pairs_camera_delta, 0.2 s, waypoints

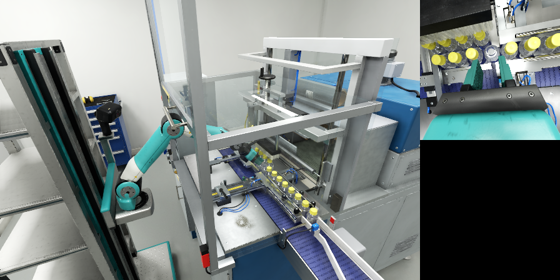R 253 104 1121, 70 50 50, 32 41 -86, 33. Camera 753, -7 -88 -46

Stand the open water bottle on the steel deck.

position x=+4 y=+1 z=+0 rotation rx=+0.7 ry=+0.1 rz=-0.6
